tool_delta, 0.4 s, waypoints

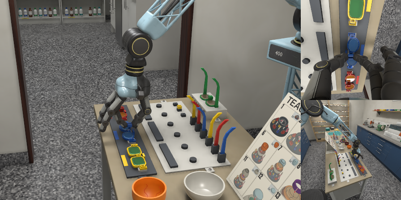R -55 581 1108, -8 100 -2, -97 -8 -25, 12, tips 0 -19 175, 30 95 176, 0 16 178, -30 95 176. Base. Camera 630, 1 41 91, 100 -3 0

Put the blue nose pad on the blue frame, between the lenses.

R500501513500500500488t500509497i500501499m500487495r500500499 B500500500
